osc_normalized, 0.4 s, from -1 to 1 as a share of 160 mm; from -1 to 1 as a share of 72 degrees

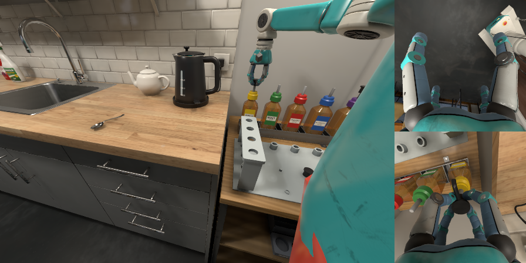R 384 -712 257, 1 -1 -100, 87 -50 1, 15, tips 0 -13 124, 14 0 123, 0 16 123, -14 0 123. L 507 315 290, 0 0 -100, 0 -100 0, 126, tips 0 73 123, 73 0 123, 0 -73 123, -73 0 123. Base. Head -47 33. Camera 137 -65 414, 57 -61 -54, -73 -68 0

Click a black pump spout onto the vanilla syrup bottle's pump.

[-0.002, 0.001, -0.097, 0.000, 0.000, 0.000, 1.00, 0.000, 0.111, -0.127, -0.128, 0.000, -0.186, 0.000, -0.128, -0.196, 0.127, 0.000, -0.189, -0.002, 0.000, 0.001, 0.000, 0.000, 0.000, -1.00, 0.000, 0.000, 0.000, 0.000, 0.000, 0.000, 0.000, 0.000, 0.000, 0.000, 0.000, 0.000, 0.000, 0.000, 0.000, 0.000, 0.000]
